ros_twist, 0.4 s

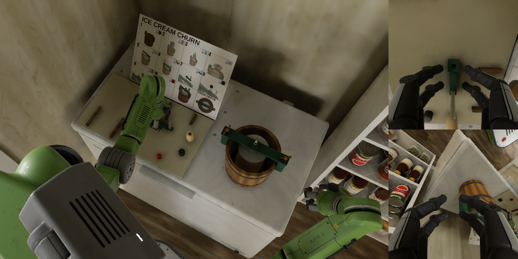R 573 -243 277, 27 36 -89, -80 60 0, 22, tips 18 -19 147, 18 19 147, -18 19 147, -18 -19 147. L 507 385 40, 0 -1 -100, 97 23 0, 36, tips 19 26 146, 18 -26 147, -18 -26 147, -18 26 147. Base. Camera 97 -167 1370, 32 29 -90, 66 -75 0

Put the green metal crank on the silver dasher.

right_twist: {linear: {x: 0.000, y: 0.000, z: 0.000}, angular: {x: 0.00, y: 0.00, z: 0.00}}
right_gripper: {position: 0.022}
right_thumb: {thumb_x: 0.000, thumb_y: 0.000, thumb_z: 0.000}
right_index: {index_x: 0.000, index_y: 0.000, index_z: 0.000}
right_middle: {middle_x: 0.000, middle_y: 0.000, middle_z: 0.000}
right_ring: {ring_x: 0.000, ring_y: 0.000, ring_z: 0.000}
left_twist: {linear: {x: 0.000, y: 0.002, z: -0.035}, angular: {x: 0.00, y: 0.00, z: 0.00}}
left_gripper: {position: 0.037}
left_thumb: {thumb_x: 0.000, thumb_y: 0.000, thumb_z: 0.000}
left_index: {index_x: 0.000, index_y: 0.000, index_z: 0.000}
left_middle: {middle_x: 0.000, middle_y: 0.000, middle_z: 0.000}
left_ring: {ring_x: 0.000, ring_y: 0.000, ring_z: 0.000}
cmd_vel: {linear: {x: 0.000, y: 0.000}, angular: {z: 0.000}}
